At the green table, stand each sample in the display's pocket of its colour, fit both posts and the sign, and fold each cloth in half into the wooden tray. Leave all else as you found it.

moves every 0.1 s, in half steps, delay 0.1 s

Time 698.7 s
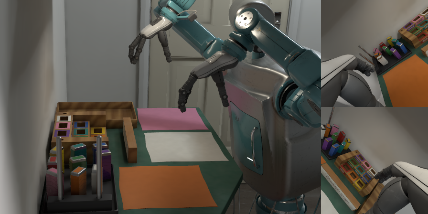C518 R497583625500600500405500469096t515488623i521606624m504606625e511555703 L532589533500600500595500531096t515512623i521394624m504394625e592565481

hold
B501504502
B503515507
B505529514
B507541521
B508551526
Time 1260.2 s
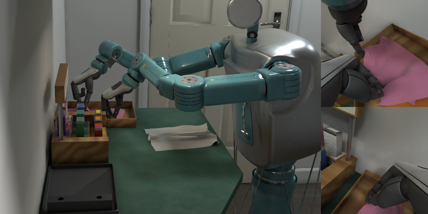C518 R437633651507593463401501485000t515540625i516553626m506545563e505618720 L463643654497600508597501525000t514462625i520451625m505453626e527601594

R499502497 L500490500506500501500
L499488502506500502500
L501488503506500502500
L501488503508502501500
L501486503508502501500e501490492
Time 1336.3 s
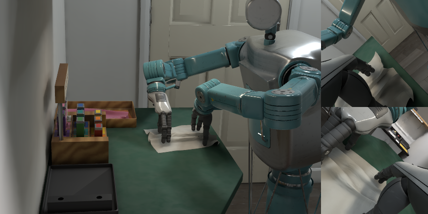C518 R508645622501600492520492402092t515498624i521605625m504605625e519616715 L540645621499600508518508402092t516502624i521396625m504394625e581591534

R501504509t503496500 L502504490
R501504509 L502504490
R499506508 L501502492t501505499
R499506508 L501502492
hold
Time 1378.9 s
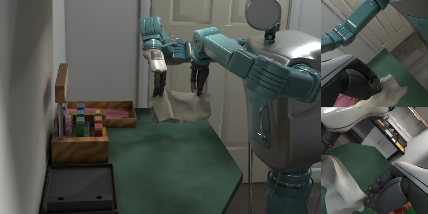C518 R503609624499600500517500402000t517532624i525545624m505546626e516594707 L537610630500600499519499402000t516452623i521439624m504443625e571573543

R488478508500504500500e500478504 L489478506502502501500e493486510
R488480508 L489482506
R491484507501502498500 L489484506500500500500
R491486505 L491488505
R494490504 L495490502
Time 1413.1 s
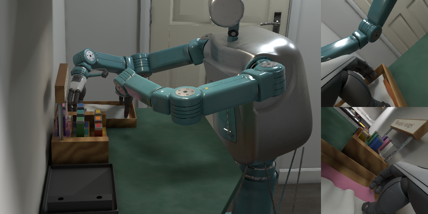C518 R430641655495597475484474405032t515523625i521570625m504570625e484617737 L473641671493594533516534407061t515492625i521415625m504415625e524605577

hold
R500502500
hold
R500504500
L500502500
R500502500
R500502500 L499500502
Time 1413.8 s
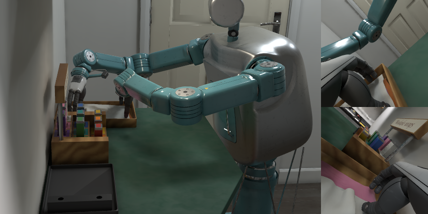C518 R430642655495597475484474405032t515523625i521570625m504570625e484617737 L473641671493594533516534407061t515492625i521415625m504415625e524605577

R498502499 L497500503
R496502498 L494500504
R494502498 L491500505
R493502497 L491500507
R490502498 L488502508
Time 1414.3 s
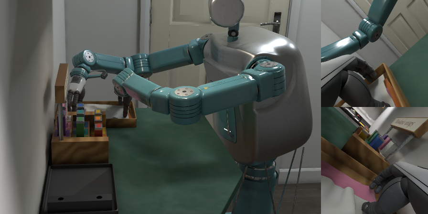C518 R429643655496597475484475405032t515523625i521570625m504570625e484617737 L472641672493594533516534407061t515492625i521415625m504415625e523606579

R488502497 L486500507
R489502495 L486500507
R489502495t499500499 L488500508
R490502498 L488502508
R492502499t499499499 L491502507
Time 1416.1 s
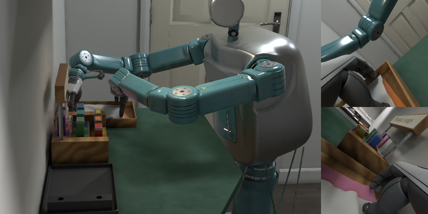C518 R427643653495597475484475405032t513523625i521570625m504570625e483616733 L469641673493594533516534407061t515491624i521415625m504415625e522606582

R506504496 L505502493t501502501
R503504497 L504502495
R503504497t502498500
Rt503499500
hold
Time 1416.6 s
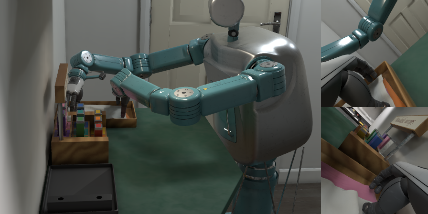C518 R428643652495597475484475405032t514523624i521570625m504570625e484617734 L470641671493594533516534407060t515491624i521415625m504415625e523607580

Rt503498501 Lt501503500
hold
Lt501504500
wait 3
L500500500501500498500t501504500
L498498499502498496500
Rt501497500 L496498498
L494498499
L489498500
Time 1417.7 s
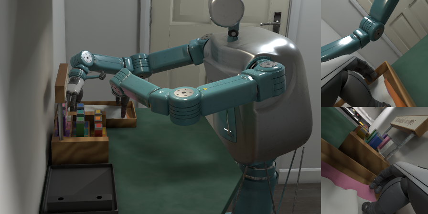C518 R428643652495597475484475405032t515524624i521570625m504570625e484617734 L470641671494594533518534408063t516493625i521415625m504415625e523606580

L486500498498500499500t499501500
L481500498t499499500
L477500499t499498500
L475500498497500501500
L475502498
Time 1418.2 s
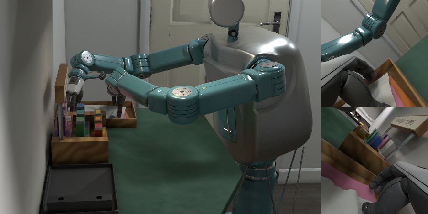C518 R428643652495597475484475405032t515523624i521570625m504570625e484617734 L466640670495594533518533407064t515494624i521415625m504415625e521607583

L475500498t500499500
L474502495498500499500
L473500497
L475500498498500499500
L479500498
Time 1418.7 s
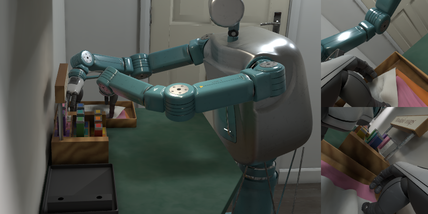C518 R428643652495597475484475405032t515523624i521570625m504570625e484617734 L459641669495595531518531407062t515492624i521415625m504415625e519606588

L484500497497500501500
L489502500
L494502499
Rt500498501 L496500498498500499500
hold
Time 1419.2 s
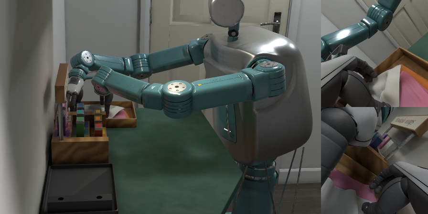C518 R428643652495597475484475405032t515523624i521570625m504570625e484617734 L455641669495595530517530406062t515492624i521415625m504415625e518606592

hold
hold
L502498501
L502494501501500503500
L504486500
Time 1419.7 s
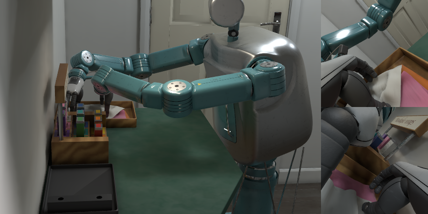C518 R428643652495597475484475405032t515523625i521570625m504570625e483617734 L456640669495596529517529406062t515492624i521415625m504415625e518605592

Rt501497500 L510480498
L519478497503500499500e506484476
L529482499e509488469
L539490506e512498468
L545502511502500501500e512502468
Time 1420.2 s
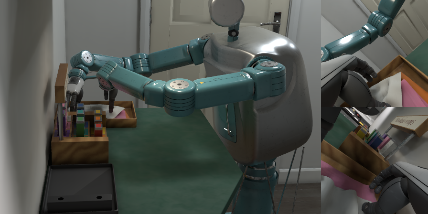C518 R428643652495597475484475405032t515523624i521570625m504570625e484617733 L461636669494595530517531406062t515492624i521415625m504415625e519603587

L542510514
L532514516503500499500
L519514512
L508510506502500501500
L503504503502500501500
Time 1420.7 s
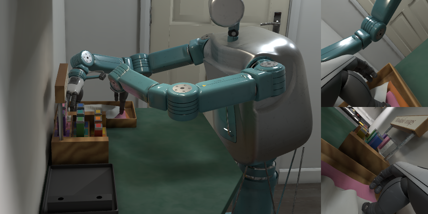C518 R428643652495597475484475405032t515523624i521570625m504570625e484617733 L469638672494595532517532407062t515492624i521415625m504415625e521604582

hold
hold
hold
L498498499t500497500i500503500m500503500
L498496499498498499500t500492500i500509500m500508500
L496492498496494498500t500488500i500512500m500512500
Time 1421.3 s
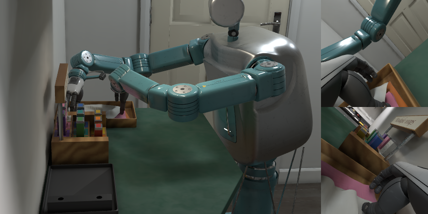C518 R428643652495597475484475405032t515523624i521570625m504570625e484617733 L469638673494594532518533407059t516491625i521417625m504416625e522605582

L497488497496490498500t500489500i500510500m500511500
L495484496497486497500t500497500i500505500m500505500
Rt501498501 L493482495497484497500t500497500i500502500m500502500
L490482493493482495500t500501500
L488482493493480495500t500495499i500504500m500502500
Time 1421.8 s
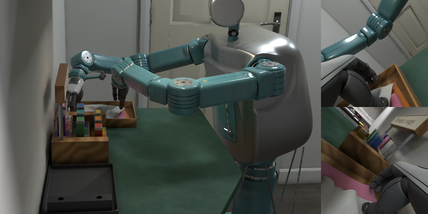C518 R428643652495597475484475405032t515523624i521570625m504570625e484617733 L468634671493596528529529409038t516481625i521428625m504428625e521599580

L486484492493480495500t500498500i500501500m500501500
L485486489492478494500t500494499i500503499m500502499e500456500
L484488487492476494500t499500500i500498500m500499500
Rt501497500 L482490486491476496500
L482496486491474496500m500499501
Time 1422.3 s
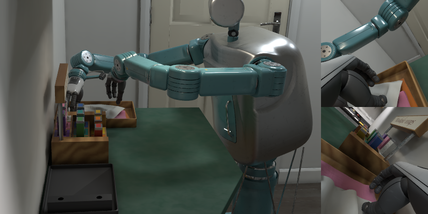C518 R428643652495597475484475405032t515524625i521570625m504570625e483617734 L464631668493598520548520415032t515477624i521430625m504429625e521589581

L481500488492474494500
L481504488492474494500
L481508488492476494500
L483512488492476494500
L486516492492476494500
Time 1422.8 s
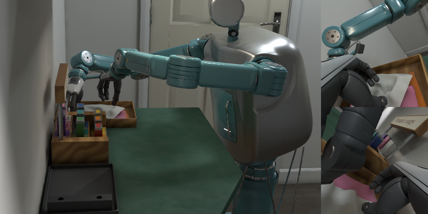C518 R428643652495597475484475405032t515523624i521570625m504570625e484617734 L459632664495599511568511427034t515478624i521428625m504429625e521582583

L490520493491478496500e496480520
L492524494493480497500e496484520
L493526497493482495500
L494528498493484495500
L497526501494486498500
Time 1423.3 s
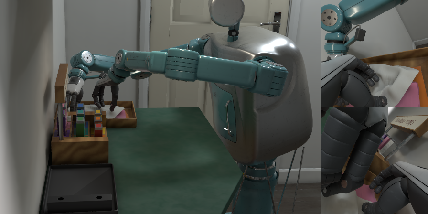C518 R428643652495597475484475405033t515523624i521570625m504570625e484617733 L457637663498600503581503441034t515478624i521428625m504429625e520578588

L498522499496488498500
L500514500498492499500
L500510500498496499500
L500506500
hold
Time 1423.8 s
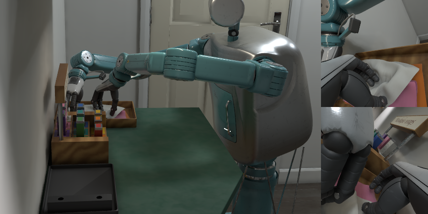C518 R428643652495597475484475405032t515523624i521570625m504570625e484617733 L457642663500600500585500448034t515478624i521428625m504429625e519579591

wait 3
Lt500495500i500505500m500505500
hold
Rt501498501 Li500505500m500506500
Lt500496500i500505500m500506500
Lt500497500i500505500m500506500
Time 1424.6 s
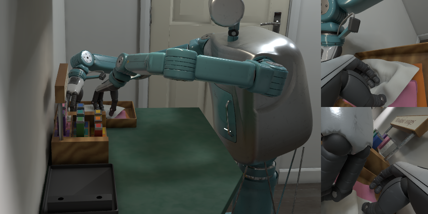C518 R428643652495597475484475405032t515523624i521570625m504570625e484617733 L457642663500600500585500447025t515474624i521433625m504433626e519579591

Lt500497500i500505500m500506500
Lt500496500i500505500m500506500
Lt500496500i500505500m500506500
Rt501497500 Lt500496500i500505500m500506500
Lt500496500i500505500m500506500
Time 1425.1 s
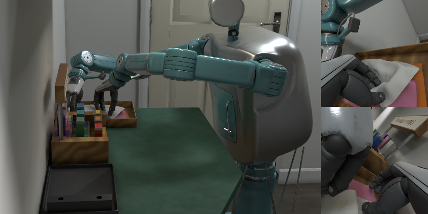C518 R428643652495597475484475405032t515523625i521570625m504570625e484617733 L457642663500600500585500447012t515469624i521441626m504443626e519579591

Lt500496500i500506500m500506499
Lt500496500i500506500m500506499
Lt500496500i500506499m500506499
Lt500495500i500507498m500504500
Lt500494500
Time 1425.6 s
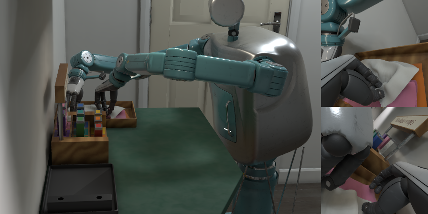C518 R428643652495597475484475405032t515523624i521570625m504570625e484617733 L457642663500600500585500447000t515464625i521448626m504451625e519579591

Lt500493500
Lt500493498m501503498
Lt501485495i499509497m501506497
Lt502478491i498514494m501508495
Lt502477491i498515494m501508496
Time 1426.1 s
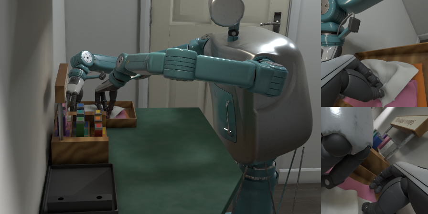C518 R428643652495597475484475405032t515523624i521570625m504570625e484617733 L457642663500600500585500447000t516463625i522449626m504452626e519579591

Lm501508496
hold
Lt500477490
hold
Li493511495
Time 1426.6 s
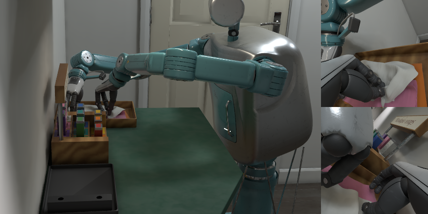C518 R428643652495597475484475405032t515523624i521570625m504570625e484617733 L457642663500600500585500447000t517462625i526453625m504455625e519579591

Rt500498500
Lt501477491i495512495
Li499515494
hold
hold
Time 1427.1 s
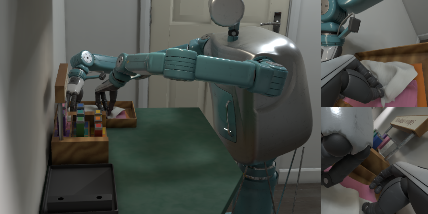C518 R428643652495597475484475405032t515523624i521570625m504570625e484617733 L457642663500600500585500447000t516462625i521450625m504455625e519579591

hold
Li494511495
Rt501497501
hold
Li500514494
